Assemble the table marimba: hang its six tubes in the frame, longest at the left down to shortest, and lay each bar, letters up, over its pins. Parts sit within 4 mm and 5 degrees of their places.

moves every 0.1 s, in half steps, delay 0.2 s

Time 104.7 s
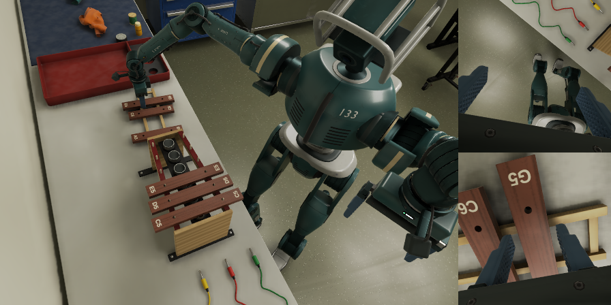C553 R429752498500600500464500593052e488650505 L581630307500600501423500564110e650597324

R500502500
hold
R500500500500500500476
hold
hold
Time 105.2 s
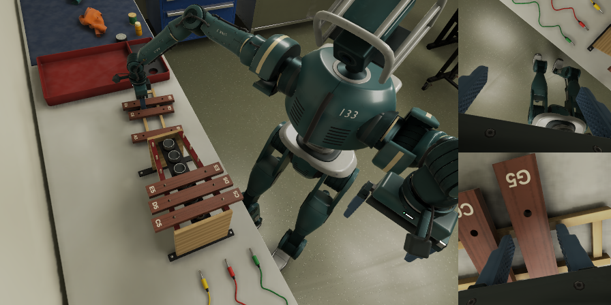C553 R429754497500600500464500593052e487651503 L581630307500600501423500564110e650597324

hold
hold
hold
hold
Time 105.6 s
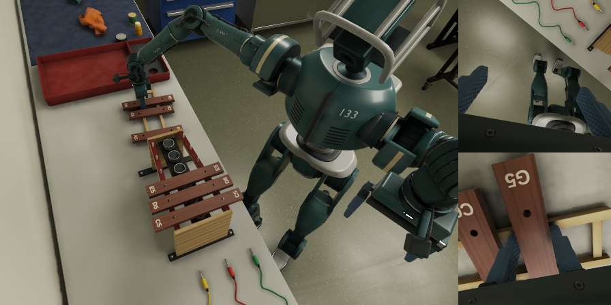C553 R429754498500600500464500593037e487651503 L581630307500600501423500564110e650597324

hold
R500476500
R502450497
R510426478498500499500
R519412455e542478538
R529410433501498498500e538484533
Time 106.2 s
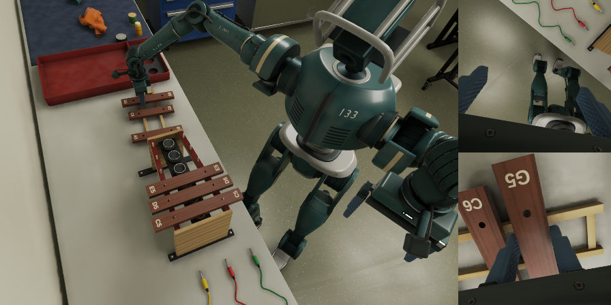C553 R429747497500600500464500593037e490649506 L581630307500600501423500564110e650597324

R535418417
R537428407500498500500
R541436402498498499500
R541440397499498497500
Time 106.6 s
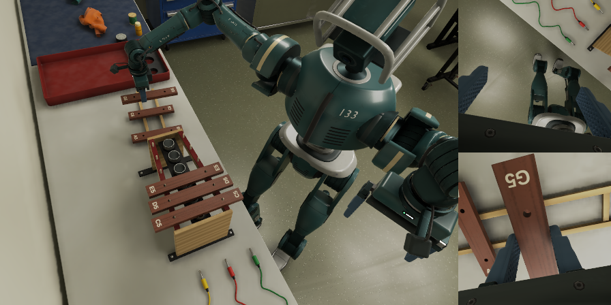C553 R436728481500600500463500593037e498645513 L581630307500600501423500564110e650597324

R542444396499496497500
R542448396
R545450392500498500500
R545452392500498500500
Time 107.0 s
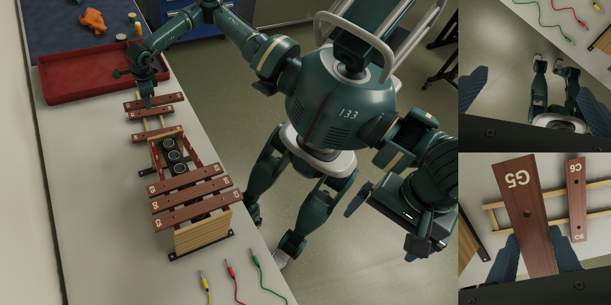C553 R445715458500600500461500592037e497644513 L581630307500600501423500564110e650597324

R545452392
R543454391498496499500
R543456391
R544460390
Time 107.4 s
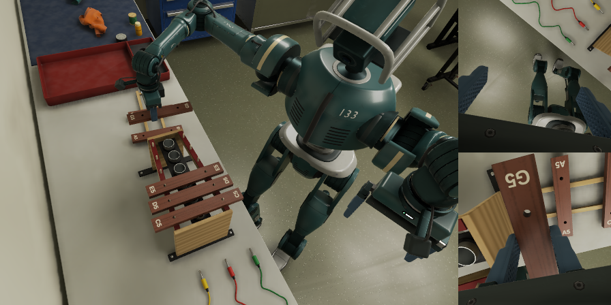C553 R455704435500600500460500592037e489647505 L581630307500600501423500564110e650597324

R546462391501498498500e446512409 Le500500500
R547468389500496500500e450502400
R545474388
R544492394498498499500
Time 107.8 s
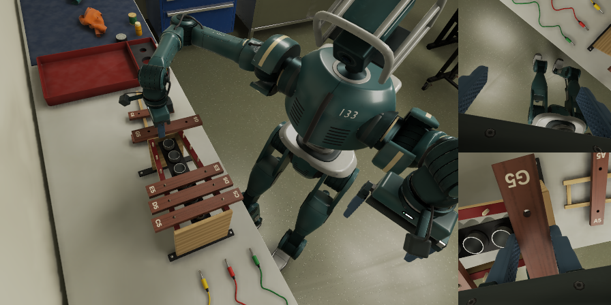C553 R465695411500600500458500591037e476651487 L581630307500600501423500564110e650597324

R537510407
R526526438500498500500
R513532470500498500500
R504522491
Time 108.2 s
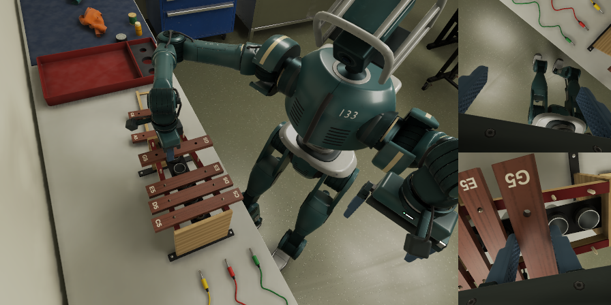C553 R475694389500600500456500590037e469653465 L581630307500600501423500564110e650597324

R500508500
hold
hold
hold
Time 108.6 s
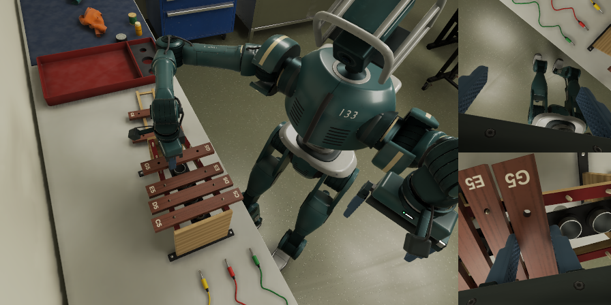C553 R476698387500600500456500590037e469654461 L581630307500600501423500564110e650597324

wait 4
R502512501
R504524501499500502500
R504526501
R504520501
R502518501
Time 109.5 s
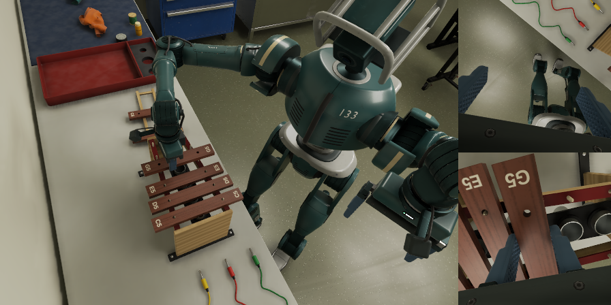C553 R476701387500600500456500590037e469655462 L581630307500600501423500564110e650597324

R500520500
R500522500
R500520500500500500510
R500512500500500500507
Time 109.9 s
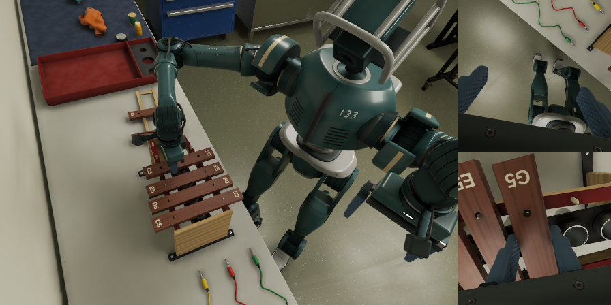C553 R476705387500600500456500590037e469657462 L581630307500600501423500564110e650597324

hold
R500500500
hold
hold
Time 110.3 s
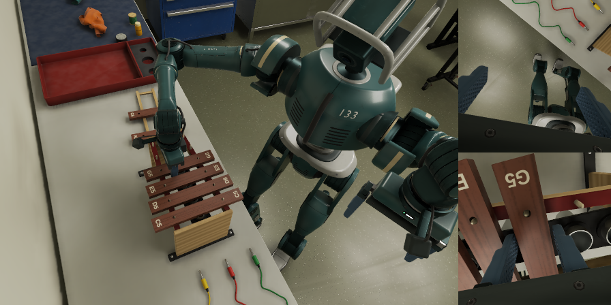C553 R476708387500600500456500590044e469658462 L581630307500600501423500564110e650597324

R500476500
R498450503500500500508
R494428515
R486420534
R472438558500502500500
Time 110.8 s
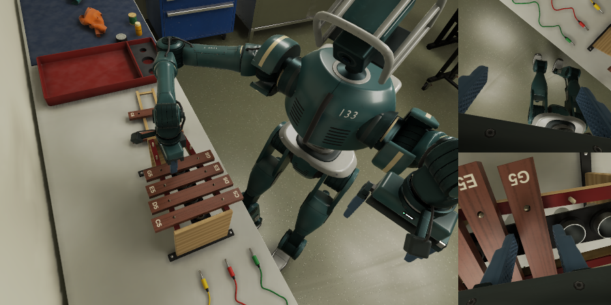C553 R476701388500600500456500590049e469656462 L581630307500600501423500564110e650597324

R462466580501504498500
R457494592
R456514593500502500500
R457528592
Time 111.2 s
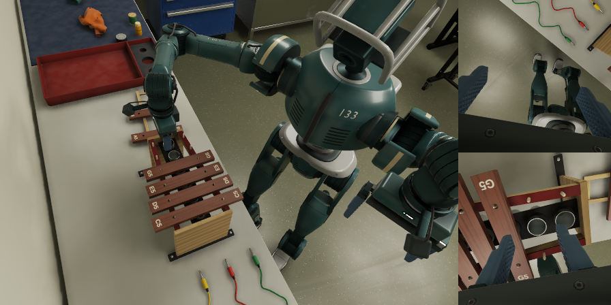C553 R469690402500600500457500591052e471652473 L581630307500600501423500564110e650597324

R458536590502504501500
R459542588
R460546587500502500500
R461552582500502500500
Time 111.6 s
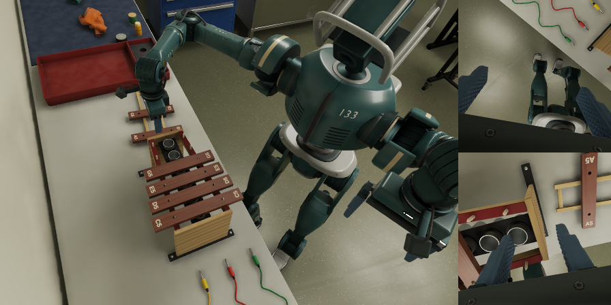C553 R459696422500600500459500591052e479651492 L581630307500600501423500564110e650597324

R461558578500504500500
R466566571
R469572566502502501500
R473582557502504501500
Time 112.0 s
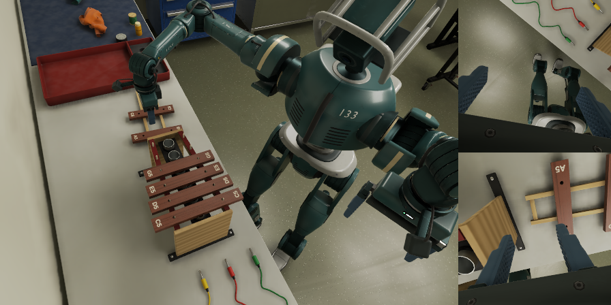C553 R451709440500600499461501592052e488648504 L581630307500600501423500564110e650597324

R477590547
R483594532500502500500
R489592519500502500500
R496574509
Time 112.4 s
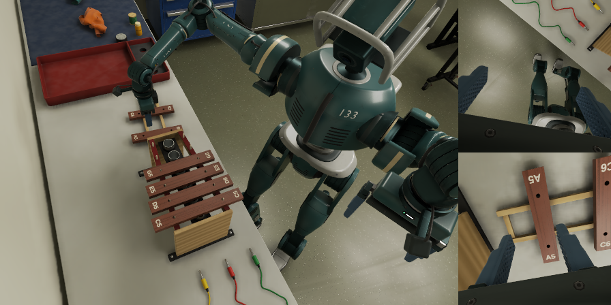C553 R445728451500600500463500593052e490646507 L581630307500600501423500564110e650597324

R498550503
R500524500
hold
R500500500
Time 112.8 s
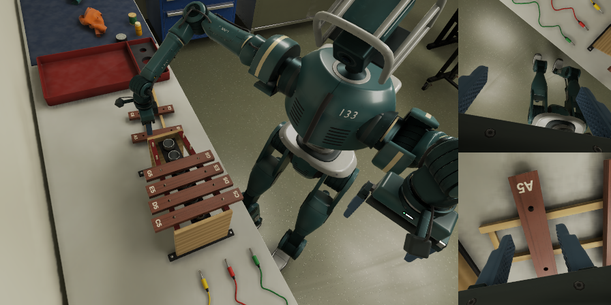C553 R444742453501600500464500593052e487649503 L581630307500600501423500564110e650597324

hold
R500502500
R504512501
R508526503
R509536504502502501500
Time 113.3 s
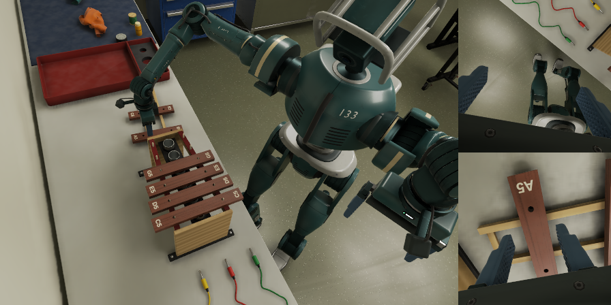C553 R444743453500600500464500593052e487649503 L581630307500600501423500564110e650597324

R509542504
R505538503
R501528503
R500514500
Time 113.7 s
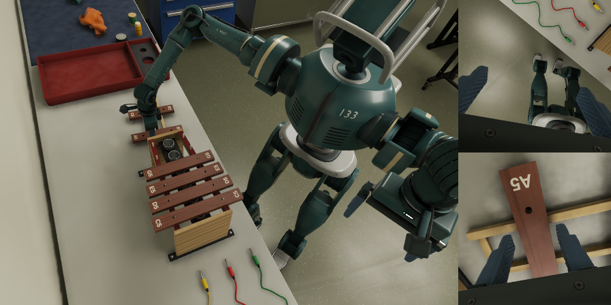C553 R446751454500600501465499594052e485651501 L581630307500600501423500564110e650597324

hold
hold
R500500500499500502476
hold
hold
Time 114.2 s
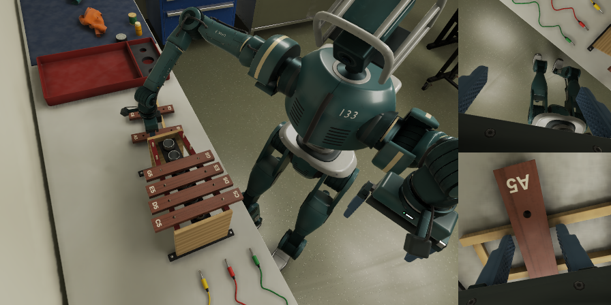C553 R446754454500600501465499594052e484652500 L581630307500600501423500564110e650597324

hold
hold
hold
hold
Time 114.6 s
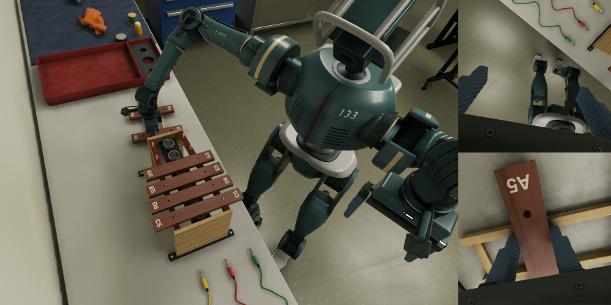C553 R446754454499600500465500594037e484652500 L581630307500600501423500564110e650597324

hold
R500478500
R501452498
R502426494500498500500
R503408492e524482529
R507404486499496497500e522490527
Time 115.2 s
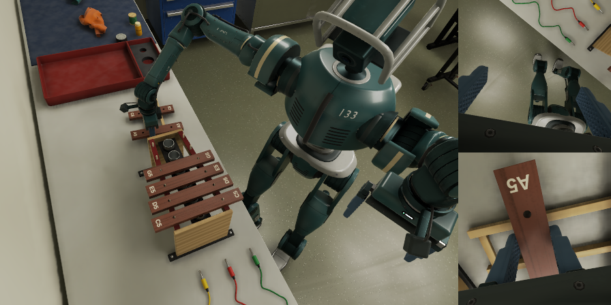C553 R446747454499600500465499594037e486650502 L581630307500600501423500564110e650597324

R511404476
R515408464
R521414456501496498500
R523418445
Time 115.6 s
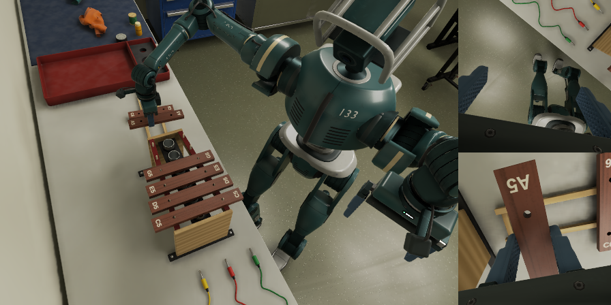C553 R448725450500600500462500593037e491647508 L581630307500600501423500564110e650597324

R527426436500498500500
R530436428500496500500
R533444423
R537452418500498500500
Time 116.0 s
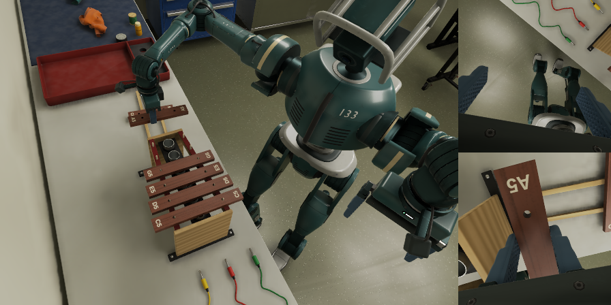C553 R454708437499600500460499592037e489647505 L581630307500600501423500564110e650597324

R537458414500496500500
R538464412
R538470412498498499500
R537484414498496499500e463502424
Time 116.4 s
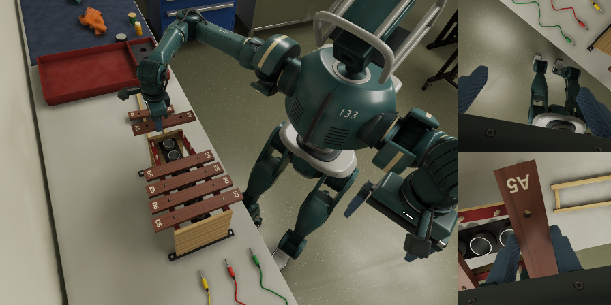C553 R462697419499600501458499591037e480650494 L581630307500600501423500564110e650597324

R534498419
R524516444500498500500
R514530473
R504522491
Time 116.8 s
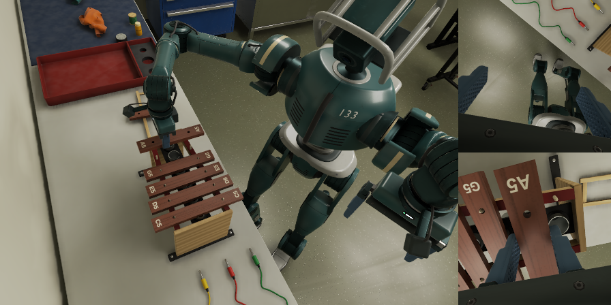C553 R470695401500600500456500590037e472652477 L581630307500600501423500564110e650597324

hold
hold
hold
R501512503
R501524503
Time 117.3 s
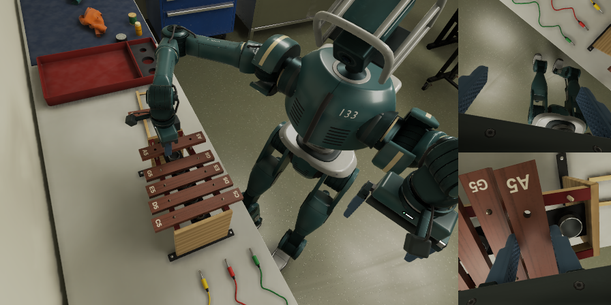C553 R471699399500600500456500590037e471653474 L581630307500600501423500564110e650597324

R502524501499500502500
R502518501
R502518501
R500520500
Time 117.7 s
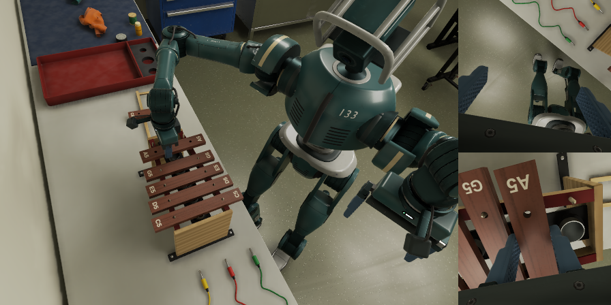C553 R471703399499600500456500590037e471654475 L581630307500600501423500564110e650597324

R498520499
R500520500500500500510
R500512500500500500507
R500502500
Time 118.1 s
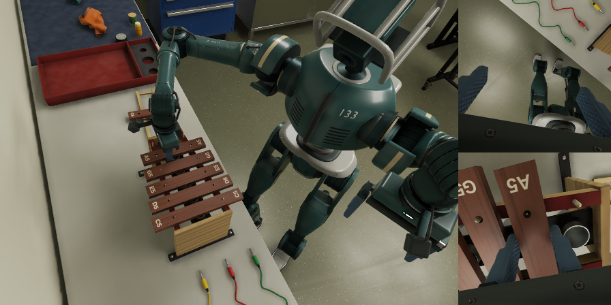C553 R471707399499600500456500590037e472655475 L581630307500600501423500564110e650597324

hold
hold
hold
R500478500
R499454502
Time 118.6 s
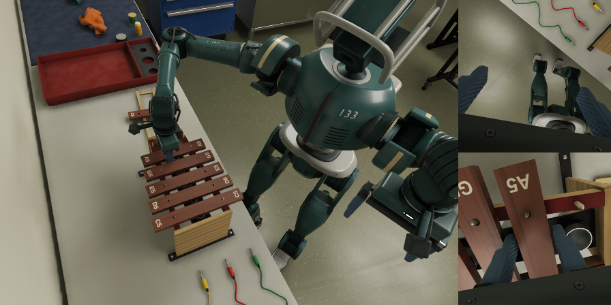C553 R471708399499600500456500590044e472656475 L581630307500600501423500564110e650597324

R494432515
R486424534501502498508
R475448561
R466484581500502500500
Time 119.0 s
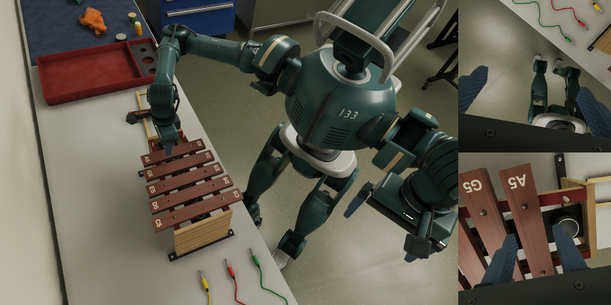C553 R470697402499600500456500590044e472654476 L581630307500600501423500564110e650597324

R462514590500502500500
R461530589501502498500
R463538586501502498500
R464542584500502500500
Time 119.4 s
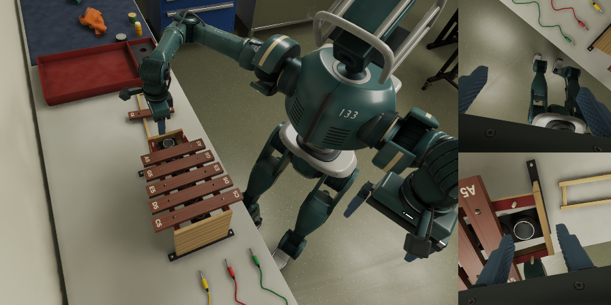C553 R462695419499600500458500591052e478651491 L581630307500600501423500564110e650597324

R463542586500504500500
R463542586
R464542584502502501500
R465542583502502501500e533492533
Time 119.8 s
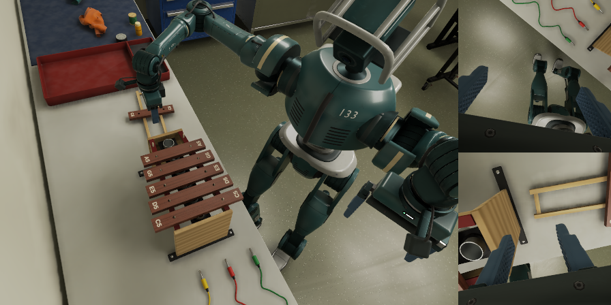C553 R454704438500600499460501591052e488648504 L581630307500600501423500564110e650597324

R464546584500502500500
R462548583500502500500
R465550583500504500500
R467552579
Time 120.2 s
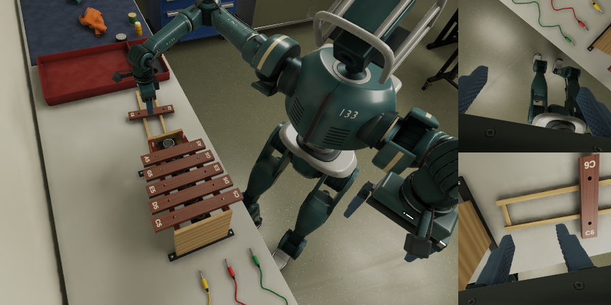C553 R446714457500600500461500592052e495645511 L581630307500600501423500564110e650597324

R468556575
R469562571502502501500
R473570561502504501500
R479574549
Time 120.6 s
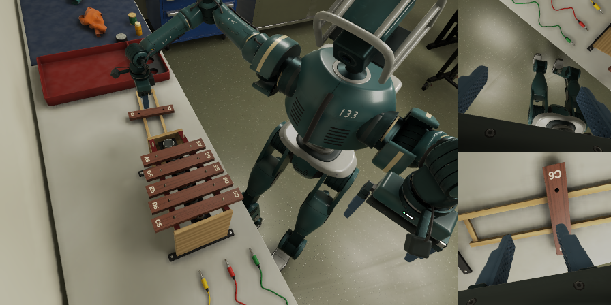C553 R438727474500600500462501593052e497644513 L581630307500600501423500564110e650597324

R488562528
R496544509
R500524500
hold
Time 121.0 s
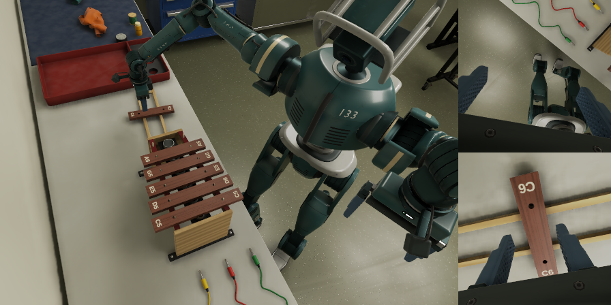C553 R434741483501600500464500593052e493646510 L581630307500600501423500564110e650597324

hold
hold
hold
R504512501
R508526503
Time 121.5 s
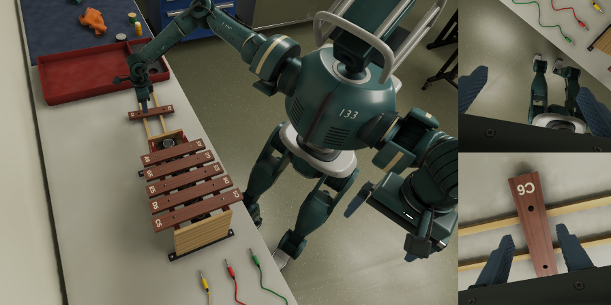C553 R434743483500600500464500593052e492647509 L581630307500600501423500564110e650597324

R509536504
R507540505
R503536502499502502500
R500526500
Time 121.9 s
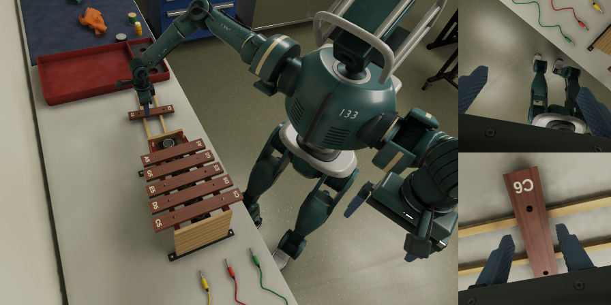C553 R436749483500600500464500593052e491647507 L581630307500600501423500564110e650597324

R500514500500500500500
hold
hold
R500500500500500500476
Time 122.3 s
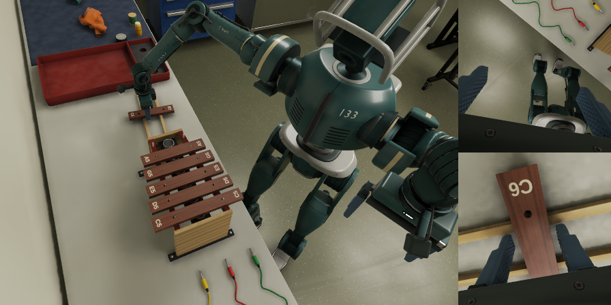C553 R436754483500600500465500593052e489649505 L581630307500600501423500564110e650597324

hold
hold
hold
hold
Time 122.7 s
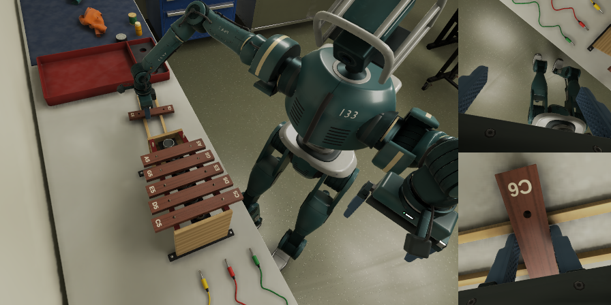C553 R436754483500600500465500593038e489649505 L581630307500600501423500564110e650597324

hold
R500476500
R502450497e524488526
R511428481e531484529
R517418461500498500500e533486530
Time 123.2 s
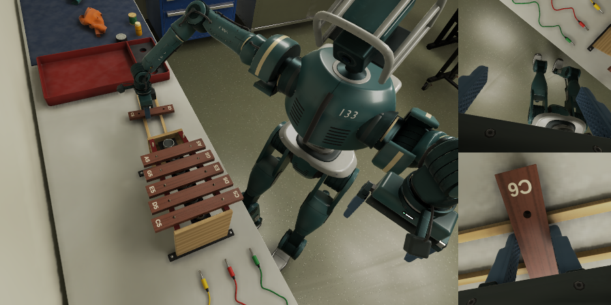C553 R436752483500600500465500593037e490648506 L581630307500600501423500564110e650597324

R524418444501496498500e525486520
R526426430e515494513
R529434425499496497500e507498505
R530436421498496499500
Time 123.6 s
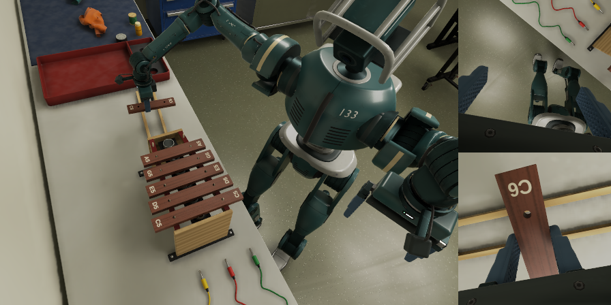C553 R440735475499600500463500593037e496645512 L581630307500600501423500564110e650597324

R535440420
R533442416500498500500
R533444416500496500500
R533446416
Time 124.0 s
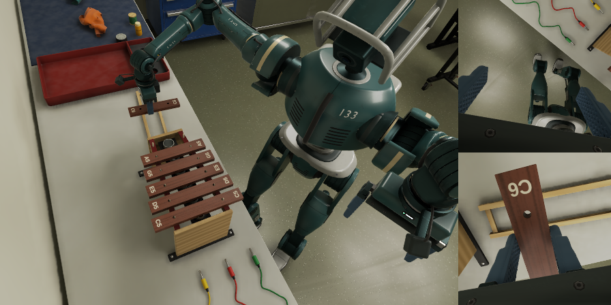C553 R447720459500600500461500592037e496645512 L581630307500600501423500564110e650597324

R534446414498498499500
R534446414498496499500
R534446414
R534450414501496498500
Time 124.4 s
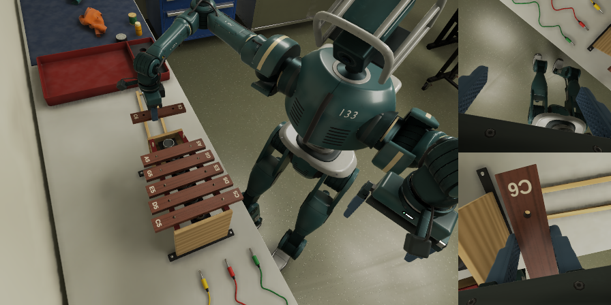C553 R454708440500600500459500591037e490647507 L581630307500600501423500564110e650597324

R534458412
R533472416500498500500
R525498439500498500500e470504452
R514520466
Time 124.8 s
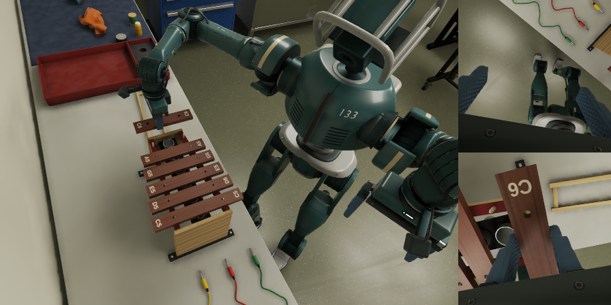C553 R462697421500600500457500590037e480650494 L581630307500600501423500564110e650597324

R505518486
hold
hold
hold
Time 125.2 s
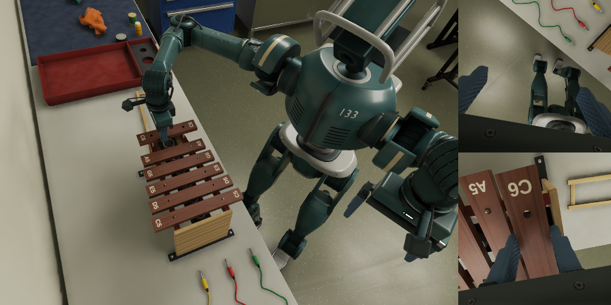C553 R466699412500600500456500590037e476651486 L581630307500600501423500564110e650597324

R503512499500498500500
R503524499
R501524498
R500520500
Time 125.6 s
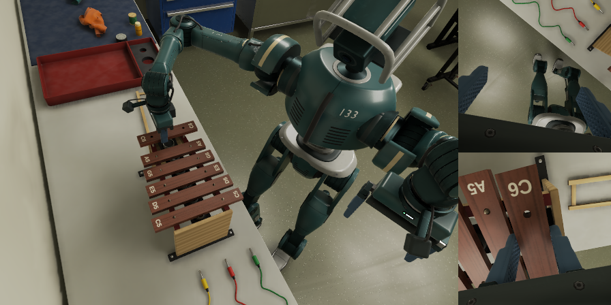C553 R466701412500600500455500589037e476652487 L581630307500600501423500564110e650597324

R500518500
R500518500
R500520500
R500520500500500500510
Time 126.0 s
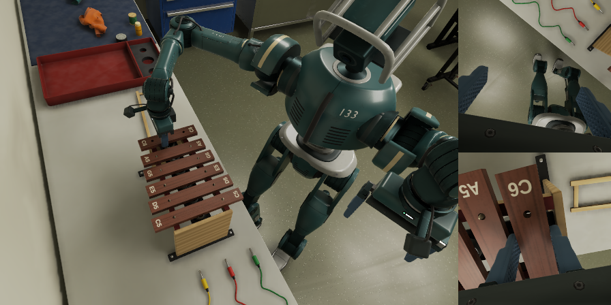C553 R466705412500600500455500589037e476653487 L581630307500600501423500564110e650597324

R500512500500500500507
hold
hold
hold
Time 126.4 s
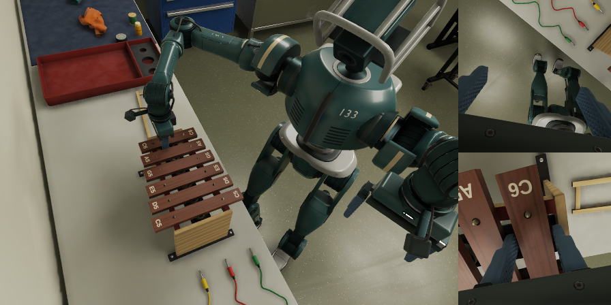C553 R466709412500600500455500589044e476653487 L581630307500600501423500564110e650597324

hold
R500480500
R500458500
R503434502
R509418504500500500540
R522416510500500500540
